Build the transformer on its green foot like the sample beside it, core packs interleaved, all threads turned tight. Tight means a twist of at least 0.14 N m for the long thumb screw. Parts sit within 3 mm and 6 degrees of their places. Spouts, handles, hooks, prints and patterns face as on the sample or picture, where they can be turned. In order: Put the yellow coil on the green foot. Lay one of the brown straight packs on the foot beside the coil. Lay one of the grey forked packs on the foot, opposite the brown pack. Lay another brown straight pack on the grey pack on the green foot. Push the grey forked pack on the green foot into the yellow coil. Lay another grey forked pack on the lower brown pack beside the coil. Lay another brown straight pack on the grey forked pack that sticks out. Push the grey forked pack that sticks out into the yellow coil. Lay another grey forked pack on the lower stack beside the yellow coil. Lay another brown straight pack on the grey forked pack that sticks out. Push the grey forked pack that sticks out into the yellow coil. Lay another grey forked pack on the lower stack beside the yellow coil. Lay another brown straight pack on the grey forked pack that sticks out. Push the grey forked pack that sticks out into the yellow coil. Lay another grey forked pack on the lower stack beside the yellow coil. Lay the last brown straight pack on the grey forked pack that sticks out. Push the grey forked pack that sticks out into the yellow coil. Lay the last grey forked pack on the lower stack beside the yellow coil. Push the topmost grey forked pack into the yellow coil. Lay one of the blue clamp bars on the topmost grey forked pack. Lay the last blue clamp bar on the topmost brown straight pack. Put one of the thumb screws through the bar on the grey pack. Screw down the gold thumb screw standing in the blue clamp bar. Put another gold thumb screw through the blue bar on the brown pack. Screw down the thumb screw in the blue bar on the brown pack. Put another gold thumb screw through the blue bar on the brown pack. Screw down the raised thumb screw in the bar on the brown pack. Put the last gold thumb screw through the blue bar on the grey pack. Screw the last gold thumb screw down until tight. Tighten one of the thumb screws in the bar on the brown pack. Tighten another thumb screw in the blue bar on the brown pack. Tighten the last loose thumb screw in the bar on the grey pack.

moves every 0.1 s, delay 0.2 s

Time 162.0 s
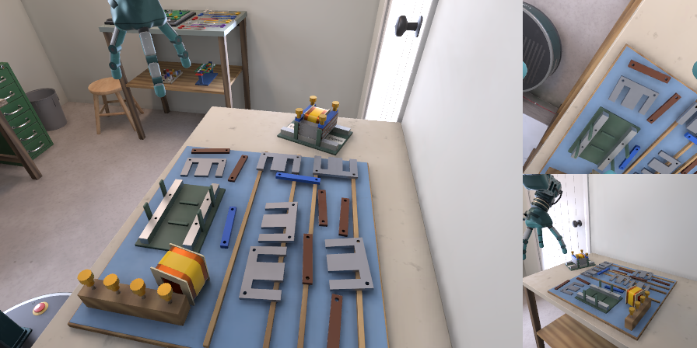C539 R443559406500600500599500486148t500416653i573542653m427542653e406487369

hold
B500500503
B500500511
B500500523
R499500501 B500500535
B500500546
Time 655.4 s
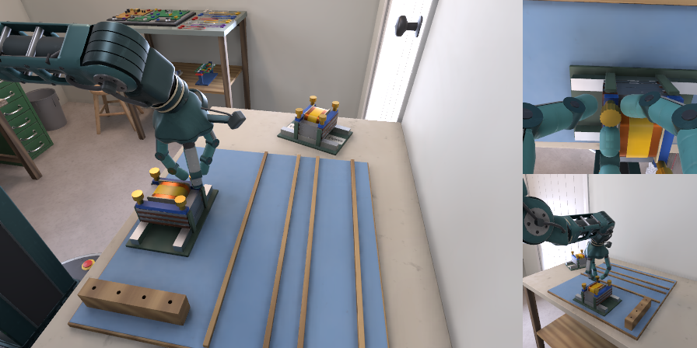C539 R467588359500600500441500419019t500480651i515509651m485509650e392521357

R500500500t500499500i497498499m502499499
R500501500500502500500t500509495i486492493m512493493
R500501500500512500500t500519490i476486485m523487485
R500501500500523500500t500519491i475485483m524486484
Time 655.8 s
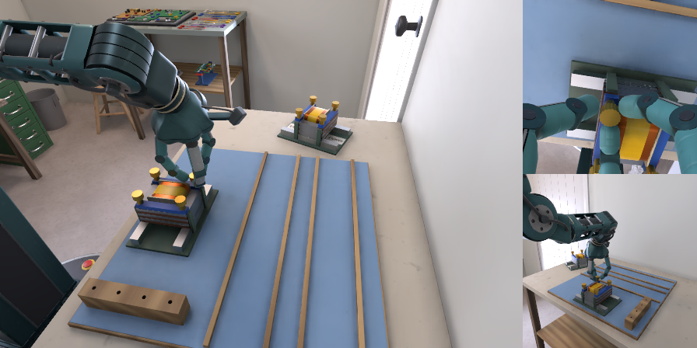C539 R467588359500600500447500415020t500480652i515509651m485509651e393520357

R500500500500530500500
R500500500500533500500t500517491i475486483m525486483
R500500500500534500500t500520488i472484478m527484479
R501501500500534499500t500523485i469482475m529483476
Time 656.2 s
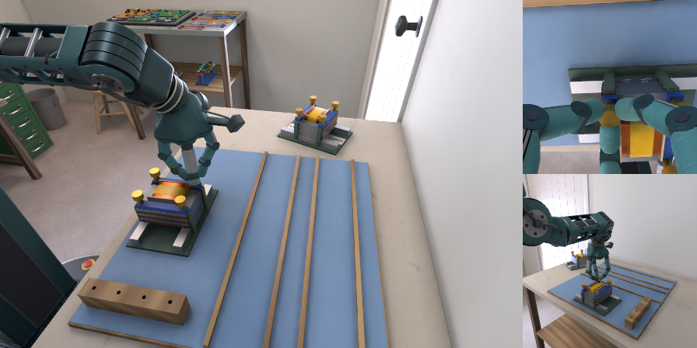C539 R467589359500600500427500432011t500485650i512507650m488507650e389522358

R501500501500531499500i471483476
R501500501500527500500
R501500500500517500500
R501500501
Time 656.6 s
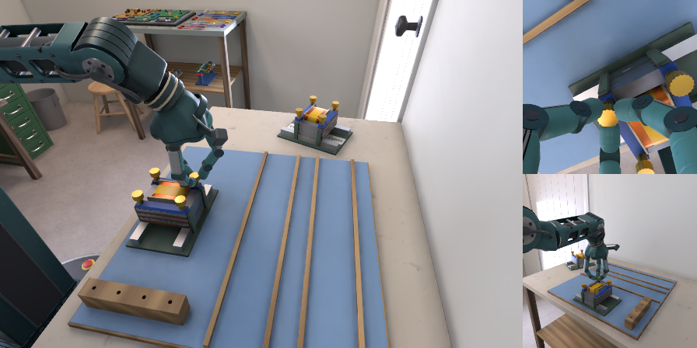C539 R466589359500600500404500471011t500485650i511506650m489507650e384525361

hold
hold
Rt500513494i484491490m516491490
Rt500501500i499500500m501500500
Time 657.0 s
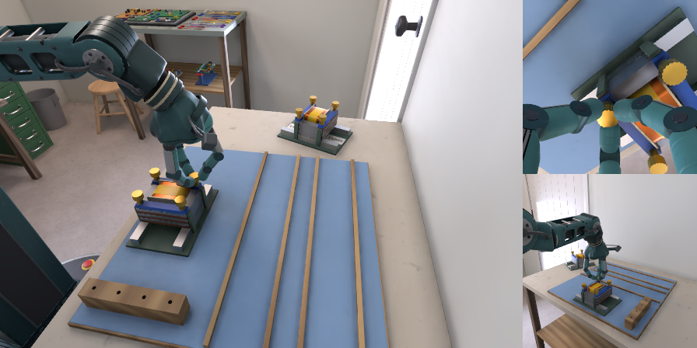C539 R466589359500600500401500485011t500485650i511506650m488507650e383525362

Rt500499500i501500500m499500500
Rt500498500i501501500m499500500
Rt500498499i501501499m499500499
Rt500497499i501501499m499501499
Rt500491501i509505501m492505501
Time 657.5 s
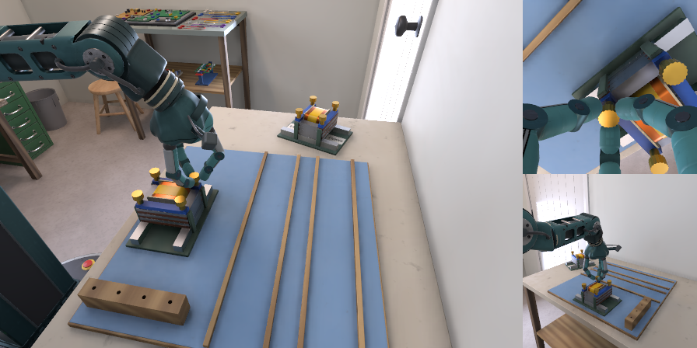C539 R467588359500600500401500485015t500483651i513508651m486508651e384525362

Ri512507502m490506502
Rt500493502m492505502
Ri505503501
Rt500498501i503502501
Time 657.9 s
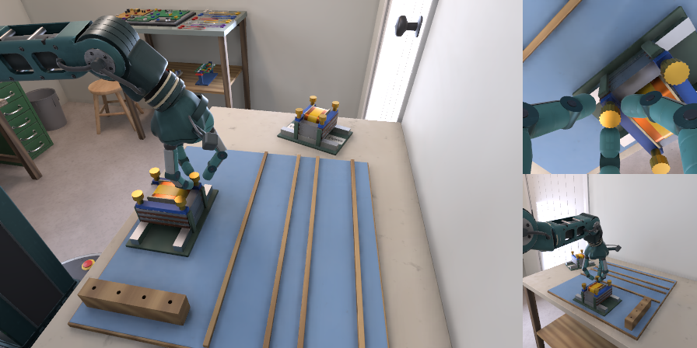C539 R467589359500600500401500486026t500477651i518510651m482510651e384525362

hold
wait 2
R499498500
R499495500t500503500i499500501m502499500
R499489498500498500500t500503499i497498499m504498499
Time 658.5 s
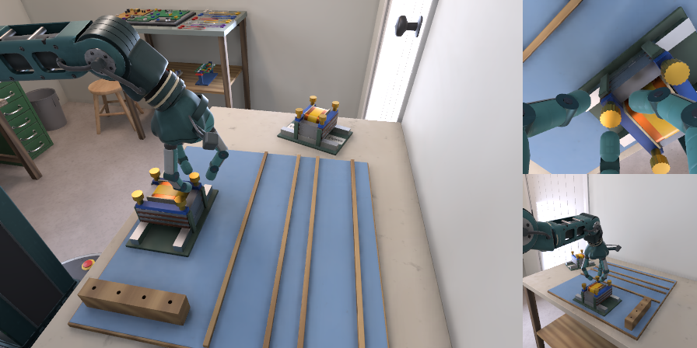C539 R467588359500600500401500485039t500472652i524514652m476514652e384525362

R499485495500493500500t500512496i485491494m515492494
R498486489500480501500t500501500i498499500m501499500
R498490484500468501500t500504499i495497498m505497498
R500493483499460501500t500496502i505503503m494503503
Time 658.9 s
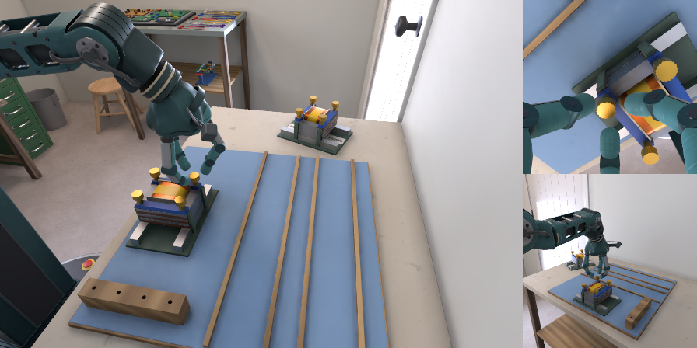C539 R466584358500600500402500479023t500479650i517510650m484509650e383525361

R501495485499456500500
R505496487499454499500
R508497489498455498500
R512497490497455497500
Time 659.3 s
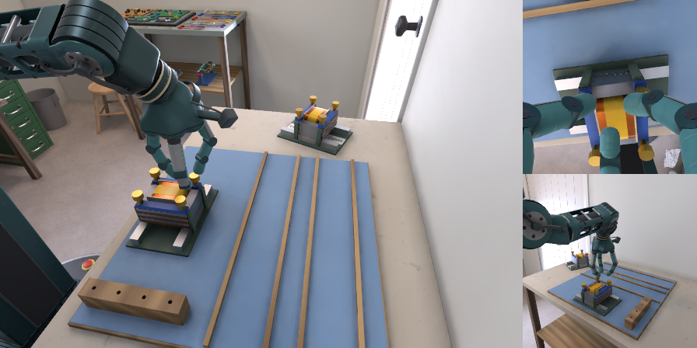C539 R466581351500600499430499429029t500477652i520512652m480511652e388522356

R514498491496455497500
R516498491496455496500
R514499492495455496500
R510498494495455497500
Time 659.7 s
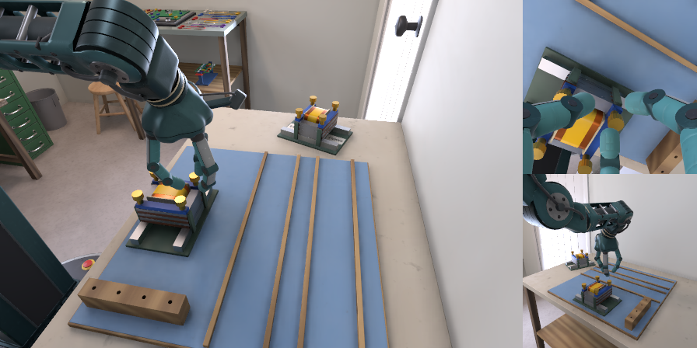C539 R471580347506600495487496401031t500476652i521512653m479512652e401514351

R504498496494455498500
R498498497494455498500
R494500498494455499500
R494499498493455499500
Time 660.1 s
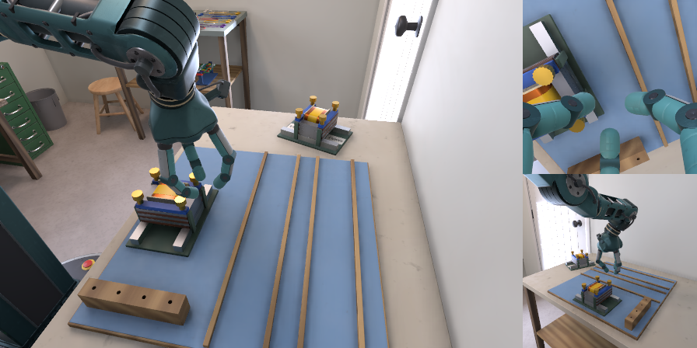C539 R474580345513599494548488413031t500476652i521512653m479512652e413503348

R495499498493455500500
R497500498494455500500
R499500498494455500500
R502500498495455501500
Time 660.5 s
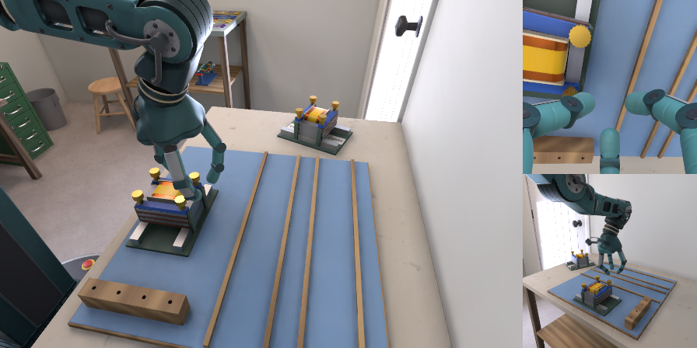C539 R472580344518598495590482461031t500476652i521512653m479512652e415501351

R503500497495455501500
R505500497495455501500
R504501498495455501500
R501500499496455501500
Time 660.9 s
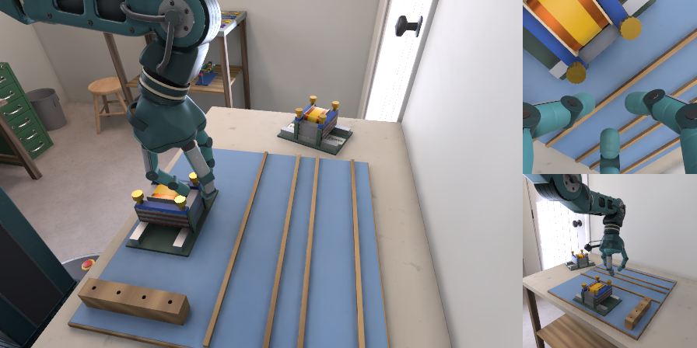C539 R473579343519598500597481516031t500476652i521512653m479512652e416501355

R496501499496455502500
R493501500497455502500
R491500501498455502500
R490501501498455503500
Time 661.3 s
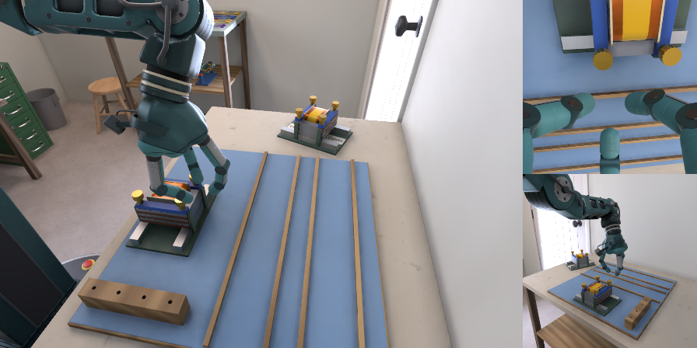C539 R473580342515599505568486572031t500476652i521512653m479512652e412506358

R489502501499455503500
R489502501499455503500
R489502501500455503500
R491502501500455504500
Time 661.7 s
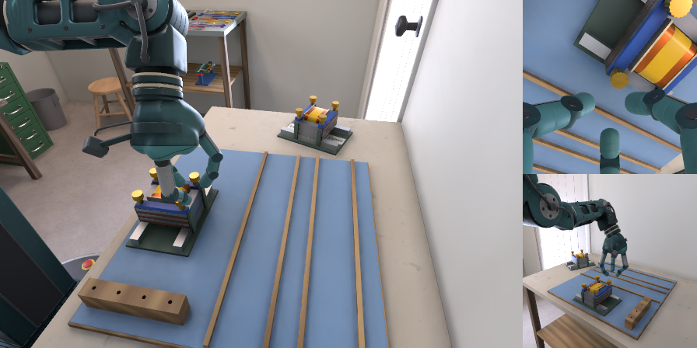C539 R468580343505599511503489599031t500476652i521512653m479512652e402515360

R492503501501455503500
R494504501501456502500
R495504501501458502500
R498505500500466501500
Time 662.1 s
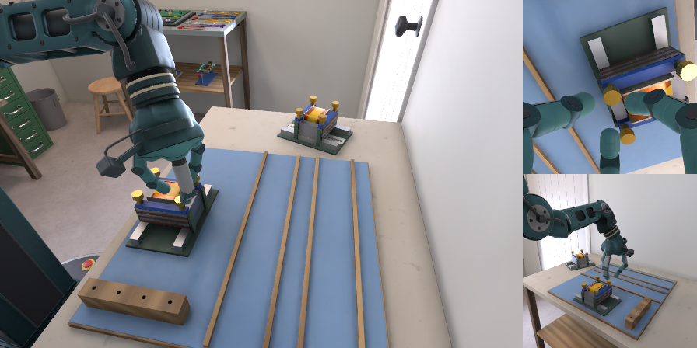C539 R465581343494599511450488586031t500476652i521512653m479512652e394520360

R499505500500477500500
R499504500500488500500
hold
hold
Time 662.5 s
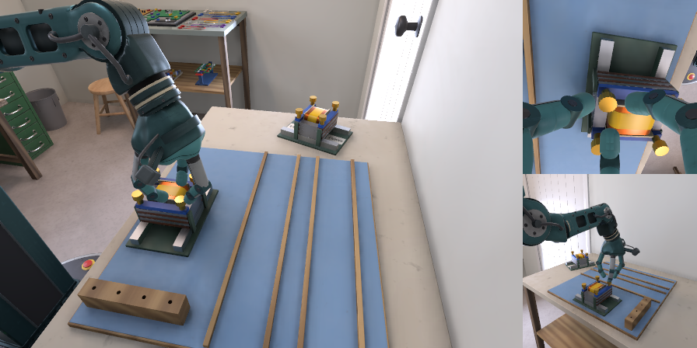C539 R464583343488599507415486551031t500476652i521512653m479512652e390522359

hold
hold
hold
R499500500500500501500
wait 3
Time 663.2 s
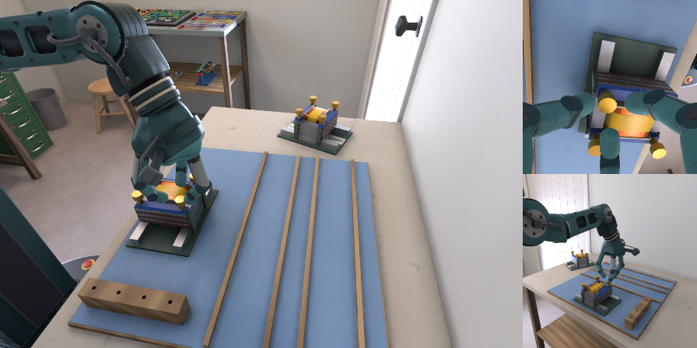C539 R463583343488599507414486549031t500476652i521512653m479512652e390522358

R500503500i499499500m501499500
R500507500t500504499i494497498m505497498
R500509500t500502500i498499500m502499500
R501508500t500502500i497498499m503498499
R500506500t500506498i492496497m508496497
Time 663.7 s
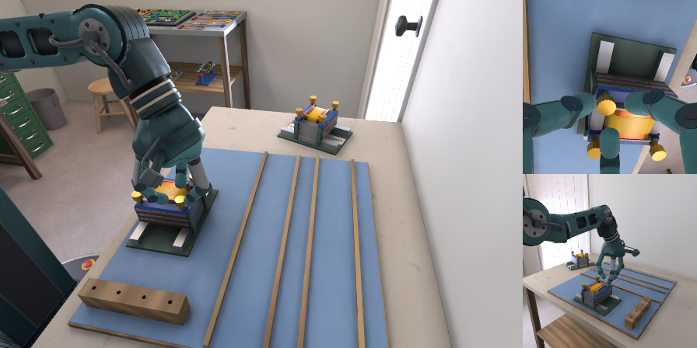C539 R463584343487599507414486549030t500476652i520512653m480512652e390522358

R500504500t500501500i498499500m501499500
Rt500499501i502501501m498501501
R500501500i505503502
Rm497502502
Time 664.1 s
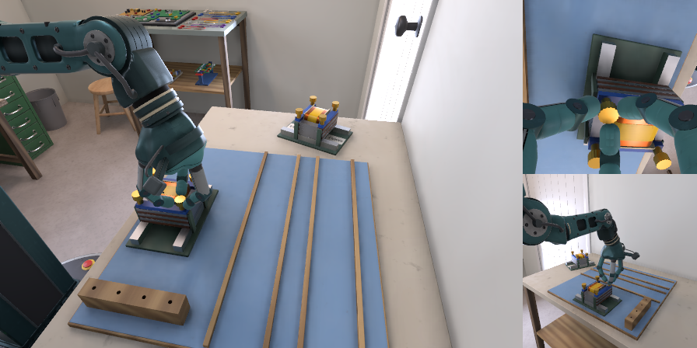C539 R463587343487599507414486549018t500481651i514508651m485508650e391521358

Rt500505500i497498501m503499501
hold
Rt500505500m505497500
Rt500502499i497498498m504498498
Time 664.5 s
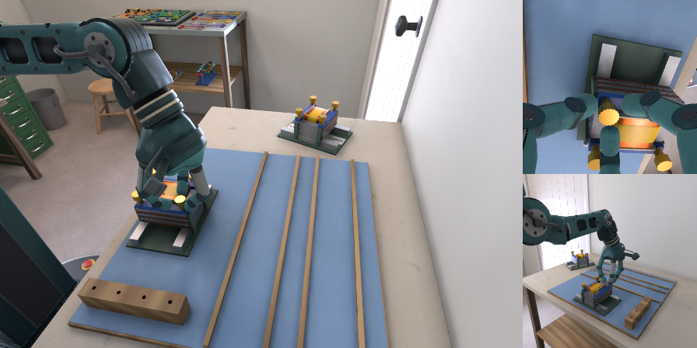C539 R463588343487599507414486549024t500480653i518510652m482510653e391521358

Rt500505497i493496496m507496496
Rt500507496i492496495m508495495
R500500500t500508496i491495495m510494495
Rt500510495i489494493m512493493
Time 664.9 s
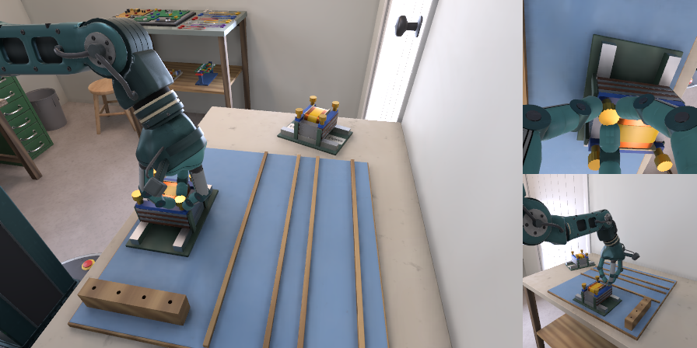C539 R463588343487599507414486549014t500484652i513507652m487508652e391521358

Rt500507497i493496496m508495496
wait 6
R500499500500524500500
R499499499500548500500
R499499499500560500500i493495496m508494495
R499499499500561500500t500509496i492495495m510493494
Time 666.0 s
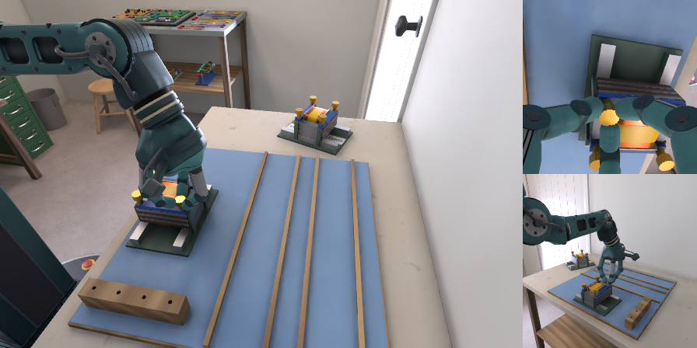C539 R463588343488599508420486558013t500484652i512507651m487508652e391521359

R499499500500562500500t500510495i490494494m512492493
R499499500499562500500i489493494m512492493
R499499500499561500500i490493494
R499499500500561500500i490493494m512492492
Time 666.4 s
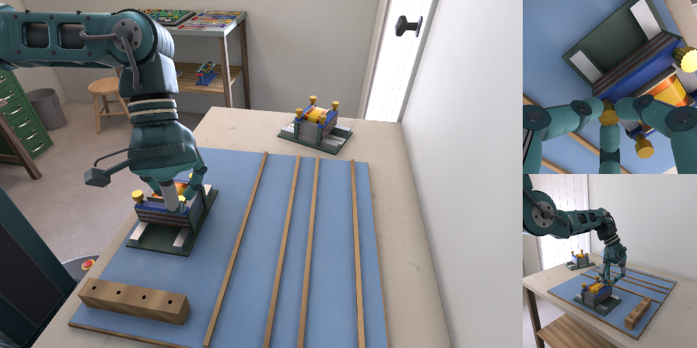C539 R463588343497599514481485597013t500485652i512507651m487508652e398517359

R499499500500561500500
R499499500500561500500
R499499500501561500500
R499498500501561500500
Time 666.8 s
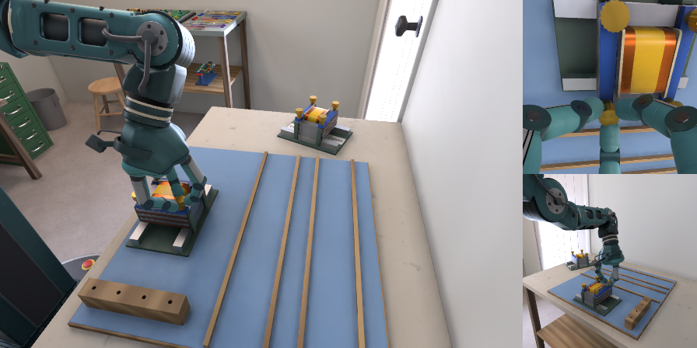C539 R463588343509599511562486577013t500485651i512507651m487507651e406511358

R499498500501561500500
R500499500500561500500i490493494m512492493
R500499500500562500500
R500498500501562500500
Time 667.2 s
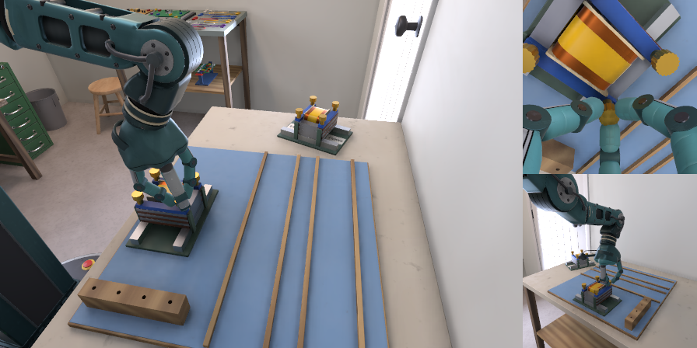C539 R463588344514599499599486491013t500485651i512507651m487507651e411506354

R500498501501561499500
R501499500500561499500
R501499500500561499500i488492493m511492493
R501499500500562499500
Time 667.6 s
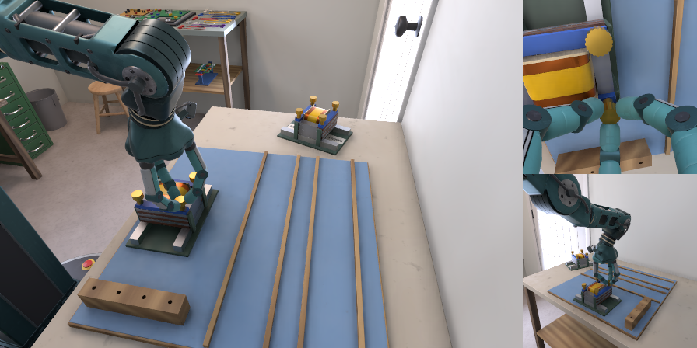C539 R463588344507599488557486419013t500485651i513508651m487507651e408509351

R501499500500562499500
R501499499500562499500
R501499499499562498500
R501499499499562499500
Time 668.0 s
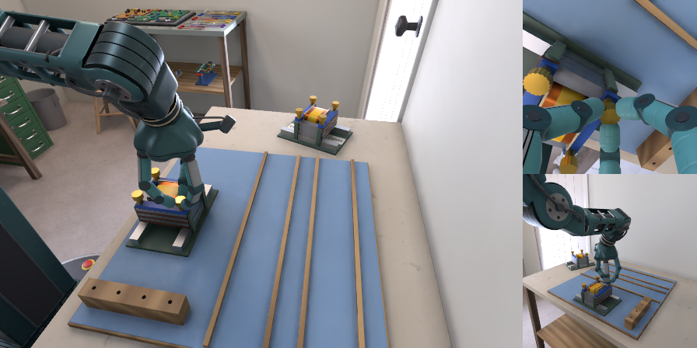C539 R463588344495599487475486404013t500485651i513508651m488507651e399515352

R501499498499562499500
R501499498499559499500t500507497i490494495m507495496
R501500498499544498500t500502499i497498498m502498499
R501500498499526499500t500499500i501500500m499500500
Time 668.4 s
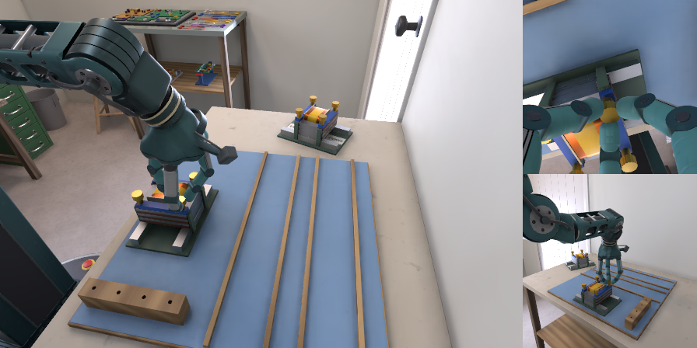C539 R463588344486599495411485457013t500485651i514508651m488507651e392520355

R500500500499511500500m499500500
Rt500498500i502501500
Rt500498500i502501500m499501500
Rt500495500i505503500m495503500
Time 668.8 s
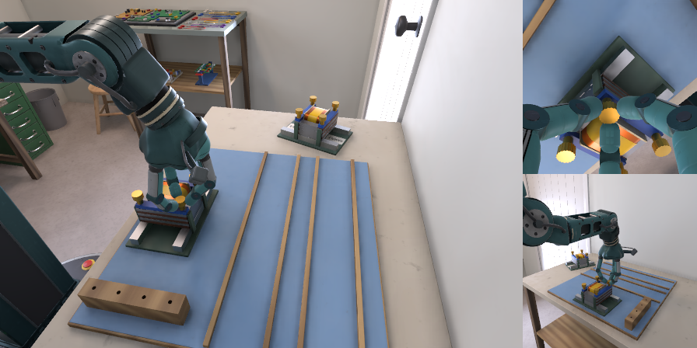C539 R463587343486599500401486499016t500483652i514508652m486508651e390521357

Rt500495500m493504500
Rt500495501i504503501m494503501
R500500500500499499500
R500500500500494499500
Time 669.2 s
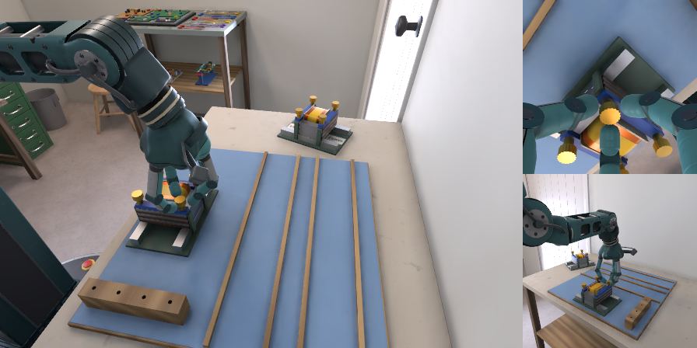C539 R464588343486599500401486499025t500479652i518510652m483510651e390522357

R500500499500484499500
R499500499501468498500
R499499500501456497500t500503500i498499500m502499500
R499499500502450497500t500504499i496498499m504498499
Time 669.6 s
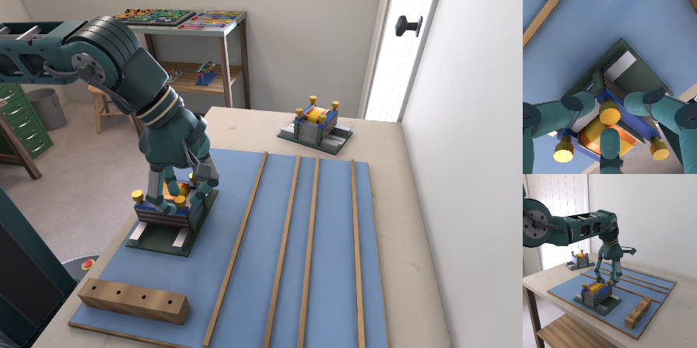C539 R464588343487599498401487489030t500476653i520512652m479512652e390522356

R500500500502449497500t500501500i499500500m500500501
R500501500503449497500m501500500
R501500499504449498500t500500501i501500500
R501500499504449499500
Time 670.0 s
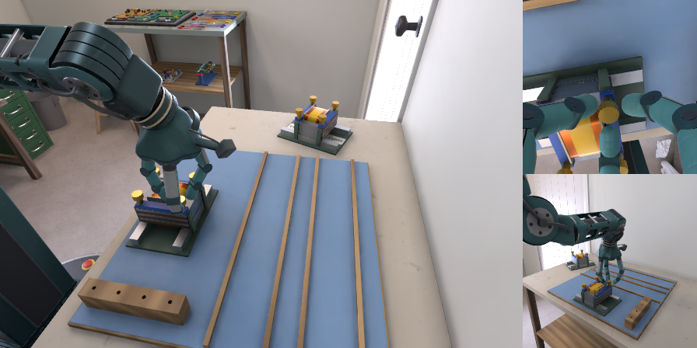C539 R463588343494600494429491430025t500479652i518510652m482511652e391520353

R501501499504451499500t500504500i497498500m503498500
R500501500503455500500t500506499i496498500m504498500
R500501499503459500500m504498500
R499501500502470501500t500503500i496498500m504498500
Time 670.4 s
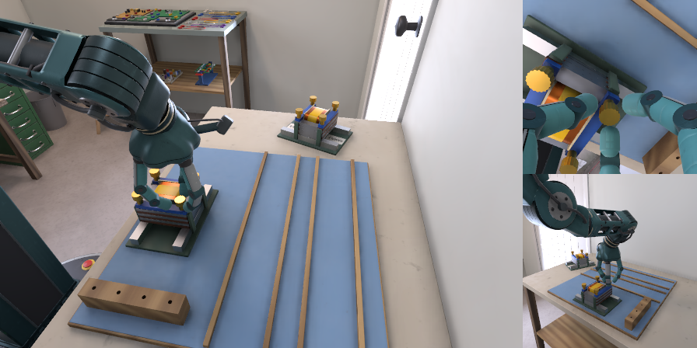C539 R463588343499600496484496401026t500479653i519511652m481511652e402513348

R499501500501485500500t500503499i496498498m504498498
Rt500507496i491495495m509495495
Rt500511494i487492492m514492491
Rt500511494
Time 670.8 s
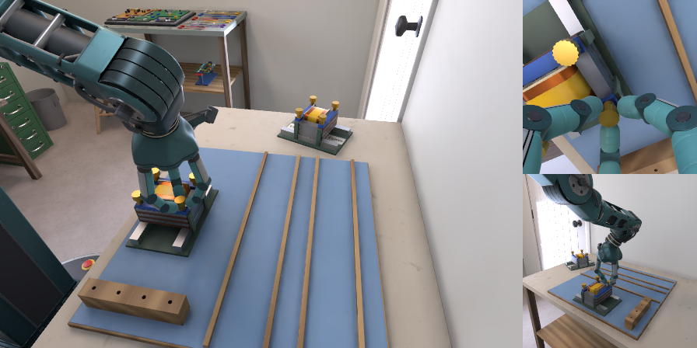C539 R464588343500600500534500406016t500484652i514508652m485509653e412502345

R500500499500508501500t500518490i478487485m523487485
R500500499500519501500t500525484i471483476m530483476
R500500499500533500500i471483476
R499500499499545499500t500525484m530483475
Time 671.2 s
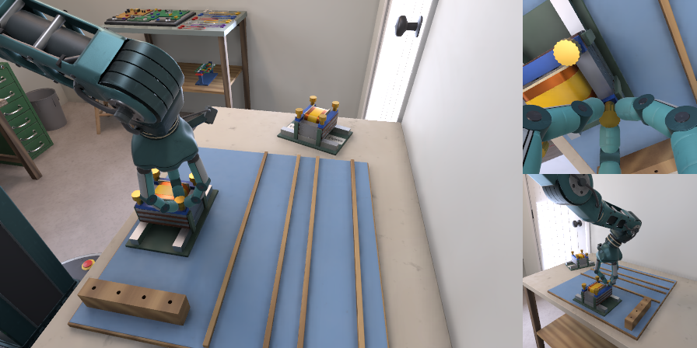C539 R464588343500600500532500405012t500486651i512507651m487507651e412503345

R499500499500552499500i472484477
R499500500500555499500
R499500500500556500500
R499500500500556500500
